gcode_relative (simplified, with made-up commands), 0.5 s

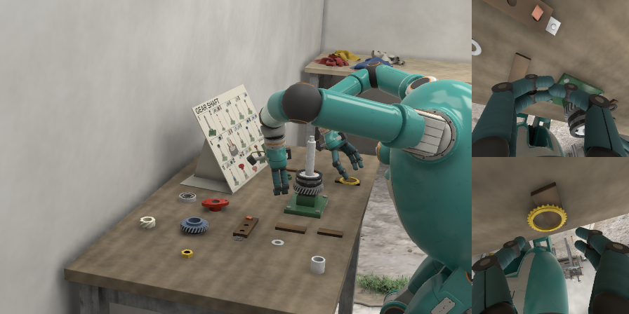R 285 -244 53, -57 9 -82, -28 -96 9, 79, tips 0 -49 145, 12 47 146, -12 47 146. L 442 127 85, -11 -13 -99, 43 -90 7, 0, tips 0 6 129, 12 -3 130, -12 -5 130. Camera 60 1807 766, 28 -91 -32, -95 -30 3

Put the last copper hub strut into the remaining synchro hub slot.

T1 G91 G1 X0.0 Y0.0 Z0.0 A0.0 B0.0 C0.0 S79.2
T2 G91 G1 X11.5 Y10.7 Z-2.6 A1.8 B-1.4 C20.3 S20.4
T2 M100 (thumb) 0.0 14.7 1.3
T2 M100 (index) 0.0 -16.7 0.8
T2 M100 (middle) 0.0 -14.1 1.0
